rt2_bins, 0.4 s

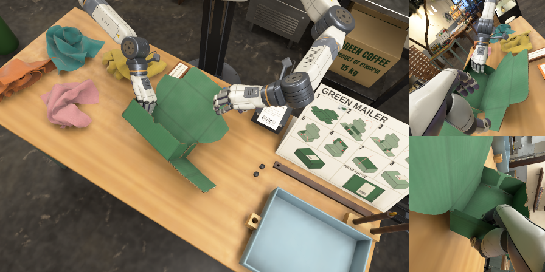R 622 -247 62, 45 -38 -81, 62 78 -3, 4, tips 15 44 122, 20 62 125, 4 63 124, -12 62 120, -27 65 109. L 638 62 200, -5 -25 -97, 7 96 -26, 62, tips 15 -7 124, 21 -84 126, 4 -84 126, -13 -84 122, -27 -82 111. Base. Camera 1080 -24 884, -43 2 -90, -10 99 7

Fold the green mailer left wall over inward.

0 107 98 125 152 161 164 255 128 128 128 128 128 128 128 128 128 128 128 128 128 128 128 113 119 113 122 119 128 106 128 125 128 129 131 128 128 129 127 128 128 128 128 128 128 128 128 128
